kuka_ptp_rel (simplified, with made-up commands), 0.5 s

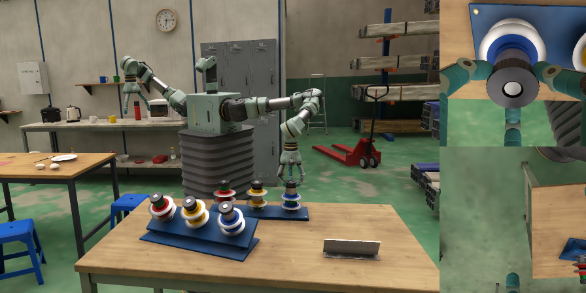R joints -29 134 56 111 -85 111 107, 373 -256 463, 0 0 -100, 0 100 0, 142, tips 0 -82 147, 71 41 147, -71 41 147. L joints 74 125 -96 120 -116 81 -52, 121 586 153, 0 0 -100, 91 -41 0, 45, tips 0 30 145, 26 -15 145, -27 -15 145. Torso joints 440. Base. Camera 1341 1416 647, -68 -70 -21, -71 70 -5

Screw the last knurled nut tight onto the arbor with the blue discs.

R: PTP_REL {A1 0.07, A2 0.02, A3 0.01, A4 -0.03, A5 0.02, A6 0.07, A7 -0.04}
L: PTP_REL {A1 -7.96, A2 -0.35, A3 2.65, A4 0.04, A5 4.42, A6 -7.09, A7 -54.50}
L: GRIP(30.4)
